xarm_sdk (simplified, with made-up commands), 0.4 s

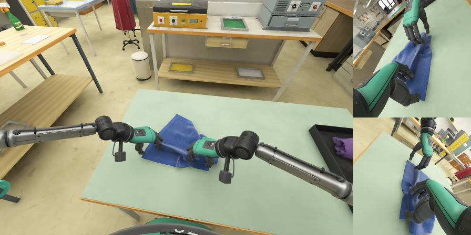R 359 -34 843, 1 2 -100, 37 93 2, 46, tips 15 17 124, 21 78 125, 4 77 125, -12 78 121, -28 80 109. L 383 169 835, 1 -2 -100, -54 84 -2, 46, tips 15 -16 124, 21 -77 125, 4 -78 125, -12 -77 122, -28 -79 109. Base. Head 9 46. Camera 100 12 1383, 65 10 -75, 15 -99 -1
right.set_servo_cartesian([358.5, -33.7, 842.6, 178.9, 0.0, 158.3])
right.set_gripper_position(405)
right.move_thumb(14.7, 16.7, 124.1)
right.move_index(21.4, 77.5, 125.0)
right.move_middle(4.1, 77.4, 125.3)
right.move_ring(-12.3, 78.3, 121.5)
right.move_little(-27.5, 80.1, 109.5)
left.set_servo_cartesian([383.3, 169.4, 835.3, -178.6, -0.2, -147.4])
left.set_gripper_position(411)
left.move_thumb(14.9, -16.3, 124.1)
left.move_index(20.8, -77.3, 125.2)
left.move_middle(4.4, -78.0, 124.9)
left.move_ring(-12.4, -77.5, 121.5)
left.move_little(-27.6, -79.3, 108.9)
base.move(0.0, 0.0, 0.0)
head.move(8.6, 45.9)

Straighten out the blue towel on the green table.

right.set_servo_cartesian([358.5, -33.9, 842.4, 178.9, 0.0, 158.3])
right.set_gripper_position(407)
right.move_thumb(14.8, 16.6, 124.1)
right.move_index(20.6, 78.2, 124.8)
right.move_middle(3.5, 78.0, 125.4)
right.move_ring(-12.3, 78.1, 121.4)
right.move_little(-27.6, 80.2, 109.4)
left.set_servo_cartesian([383.6, 167.0, 819.6, -178.2, -0.2, -151.6])
left.set_gripper_position(412)
left.move_thumb(15.0, -16.2, 124.1)
left.move_index(20.9, -77.1, 125.2)
left.move_middle(4.4, -77.8, 124.9)
left.move_ring(-12.4, -77.7, 121.6)
left.move_little(-27.5, -79.5, 108.9)
base.move(-0.1, 0.0, 0.0)
